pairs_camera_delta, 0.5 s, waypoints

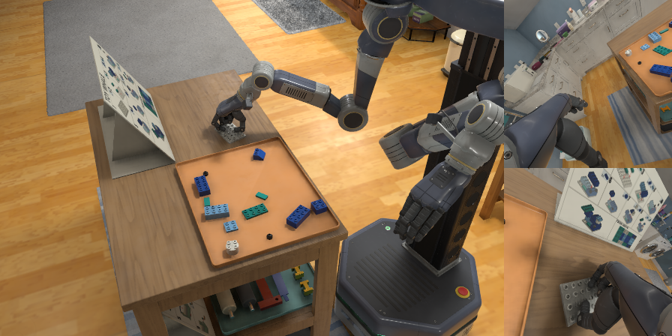R -72 -118 1539, 5 75 66, -98 -9 18, 16, tips 17 25 107, 18 67 108, 6 45 63, -10 43 56, -22 42 51. L 351 106 983, 5 75 66, 85 -38 38, 96, tips 15 12 123, 21 -106 124, 4 -106 125, -13 -107 122, -28 -104 102. Camera 920, -5 -75 -65

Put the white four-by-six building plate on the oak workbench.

R: position x=+0 y=+1 z=+0 rotation rx=+0.1 ry=+0.0 rz=+0.0 grip=+6 thumb thumb_x=+0 thumb_y=-3 thumb_z=+0 index index_x=+0 index_y=+4 index_z=+0 middle middle_x=+0 middle_y=+0 middle_z=+0 ring ring_x=+0 ring_y=+0 ring_z=+0 little little_x=+0 little_y=+0 little_z=+1 | L: position x=+0 y=+0 z=+0 thumb thumb_x=+0 thumb_y=+0 thumb_z=+0
